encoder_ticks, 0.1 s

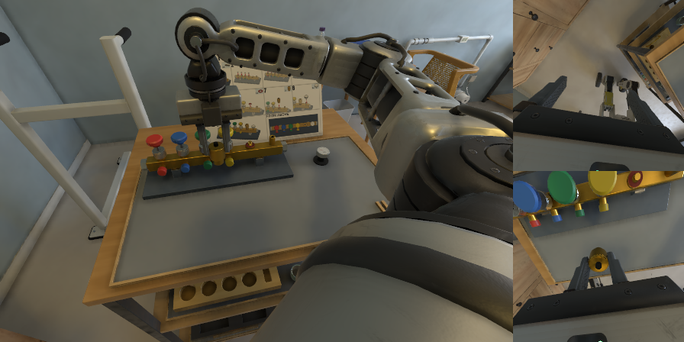R joints 85 61 -75 108 -88 101 -99, 418 -275 981, 0 1 -100, -54 -84 -1, 33. L joints -25 126 38 115 122 -84 43, 364 275 1073, 0 0 -100, 0 -100 0, 110. Torso joints 388. Base. Head -47 43. Camera 97 -60 1266, 50 -53 -69, -73 -69 0
3018,2736,1197,3281,1042,3196,918,33,1767,3476,2484,3358,3441,1094,2532,110,388,0,0,2048,1517,2541

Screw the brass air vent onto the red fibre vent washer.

3042,2777,1205,3189,1037,3229,662,27,1766,3476,2484,3358,3441,1095,2532,110,389,0,0,2048,1517,2541
